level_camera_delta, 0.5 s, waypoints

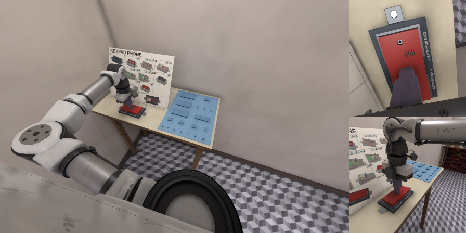R -264 497 495, -1 100 1, -35 0 -94, 0. Camera 532, 0 76 64, 100 0 0

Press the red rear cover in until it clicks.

R500483499499500500500
